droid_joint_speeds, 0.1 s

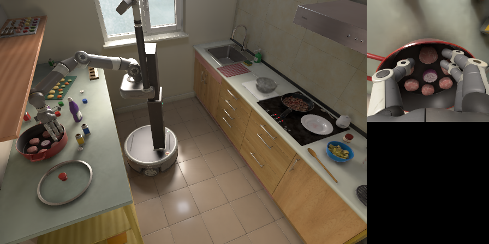R joints -24 62 48 57 -64 87 -96, 554 525 70, -4 7 -100, -68 73 8, 63, tips 0 -45 176, 30 41 178, 0 42 178, -30 124 157. Torso joints 801. Base. Camera -294 1588 1122, -3 -73 -68, -100 4 0

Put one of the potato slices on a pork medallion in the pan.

[0.16, -0.44, 0.01, 0.86, -0.17, -0.88, 0.88, 0.59, 0.000, 0.000, 0.000, 0.000, 0.000, 0.000, 0.000, 0.000, 0.000, 0.000, 0.000, 0.000, 0.000, 0.000, 0.000, 0.00]
